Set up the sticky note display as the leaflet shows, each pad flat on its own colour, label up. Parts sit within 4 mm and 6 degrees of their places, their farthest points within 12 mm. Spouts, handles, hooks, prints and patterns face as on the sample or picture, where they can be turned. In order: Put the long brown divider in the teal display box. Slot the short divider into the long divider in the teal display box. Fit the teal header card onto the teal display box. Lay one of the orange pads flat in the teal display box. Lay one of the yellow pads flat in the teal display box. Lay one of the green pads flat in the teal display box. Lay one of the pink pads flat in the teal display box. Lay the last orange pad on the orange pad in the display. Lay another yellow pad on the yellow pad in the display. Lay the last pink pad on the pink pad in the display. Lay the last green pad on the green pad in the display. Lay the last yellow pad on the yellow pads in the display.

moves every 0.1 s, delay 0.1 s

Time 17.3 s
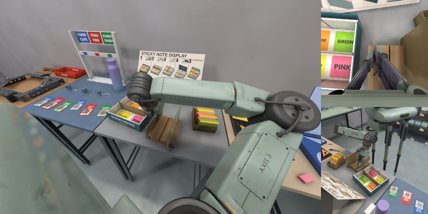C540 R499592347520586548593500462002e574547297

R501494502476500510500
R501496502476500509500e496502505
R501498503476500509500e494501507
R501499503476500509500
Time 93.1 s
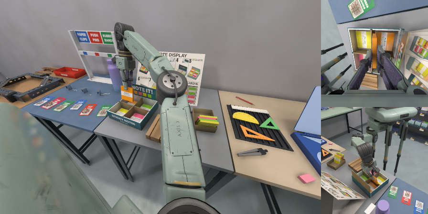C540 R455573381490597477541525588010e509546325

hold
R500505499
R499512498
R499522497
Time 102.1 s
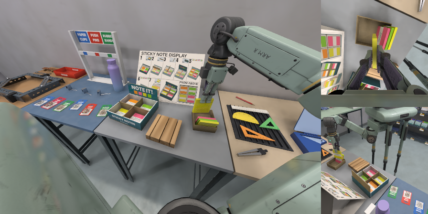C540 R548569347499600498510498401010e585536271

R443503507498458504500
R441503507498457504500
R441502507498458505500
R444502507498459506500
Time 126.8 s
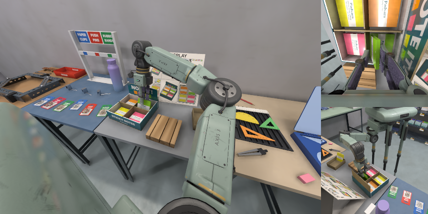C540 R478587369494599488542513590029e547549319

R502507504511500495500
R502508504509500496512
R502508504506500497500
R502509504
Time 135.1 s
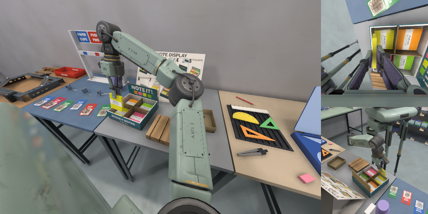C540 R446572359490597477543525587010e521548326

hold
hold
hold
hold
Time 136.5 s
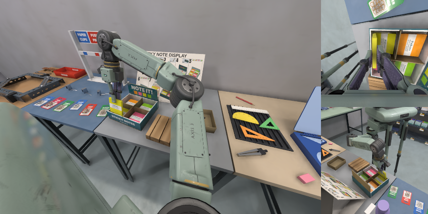C540 R445579358490597478541524588010e522550326

R499513498500500501505
R500506499
R500502500500500500500
hold
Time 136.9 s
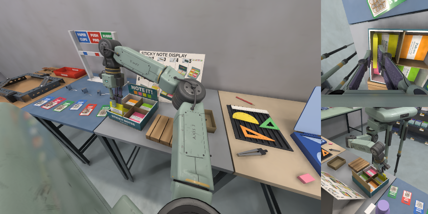C540 R444584357489597478541525588015e525553327

R500500500501500499507
R501501502505500497500
R502503504510500496515
R502505505512500495500
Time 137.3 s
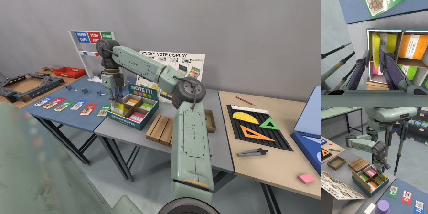C540 R444584357491598481542521588022e524552327

R503506505512500494517
R503507505511500495500
R502507505509500496511
R501508504506500498500
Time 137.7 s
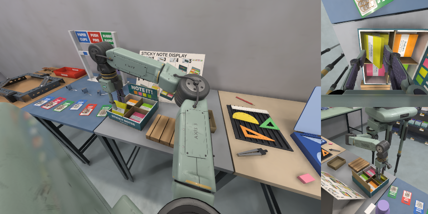C540 R446587360500600500543500590043e526548325

R501509503503499499500
R501506502
hold
hold
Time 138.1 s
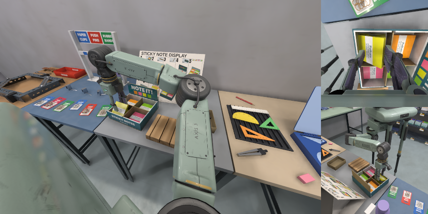C540 R446590361502600505542495591049e527548325

hold
hold
R500493500
R500485500500500500540
R500475499500501500540
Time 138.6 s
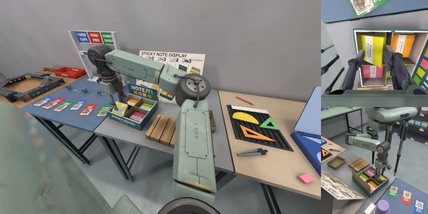C540 R446588361502600504542495591049e527548325

R500469499500501499540
R498466497500500499540
R497465495500500500540
R497467494500500500538
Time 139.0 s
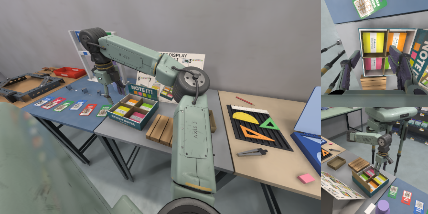C540 R446574360502600504542495590076e523542323

R498470494
R498477496
R498485497
R499493498
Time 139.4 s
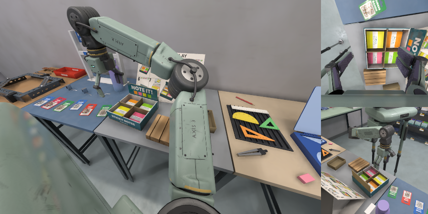C540 R445563358502600504542495590110e520536320

hold
hold
hold
hold
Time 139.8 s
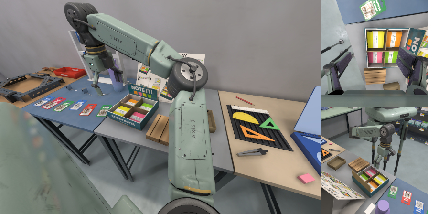C540 R445562358502600504542495590110e519535320

hold
hold
hold
hold
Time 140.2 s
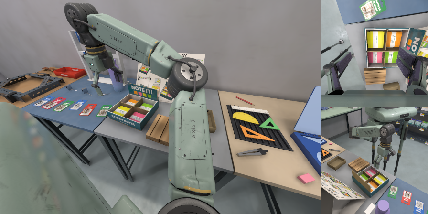C540 R445562358502600504542495590110e519535320

done
